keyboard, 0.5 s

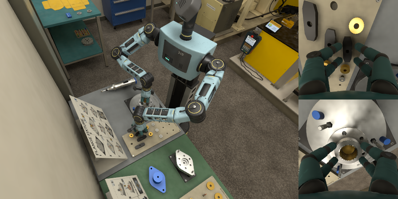R 26 1017 733, 0 100 0, 17 0 99, 48, tips 19 -32 130, 19 33 131, -19 33 131, -19 -32 131. L -12 1053 508, 0 100 0, -68 0 73, 24, tips 19 21 131, 19 -20 131, -19 -21 131, -19 20 131. Base. Camera 1079, 4 81 59, 100 -5 0

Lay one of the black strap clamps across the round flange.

R> a66 r25 w56 q11 z11 thumb -1 -4 1 index 0 4 0 middle 0 4 0 ring 0 -4 0 L> a1 f9 w1 z4 thumb 0 2 0 index 0 -3 0 middle 0 -2 0 ring 0 3 0
